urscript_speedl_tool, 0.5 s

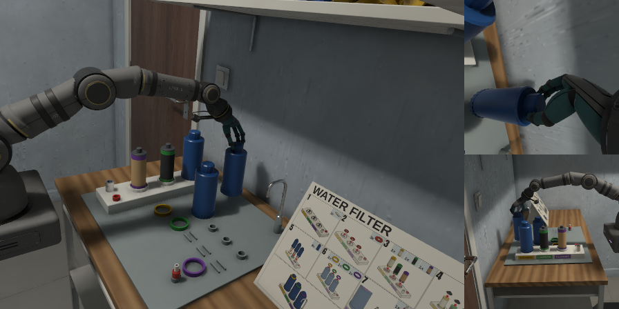R 63 378 981, 37 90 -22, 50 0 86, 35, tips 13 14 104, 21 62 105, 6 62 105. Base. Camera 608, 5 39 92, 99 -12 0

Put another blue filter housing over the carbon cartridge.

speedl(in_tool([0.000, -0.057, -0.214, -0.17, 0.00, -0.36]), a=5)
rq_move(191)
set_thumb([0.000, 0.000, 0.000])
set_index([0.000, 0.000, 0.000])
set_middle([0.000, 0.000, 0.000])
set_base([0.000, 0.000, 0.000])
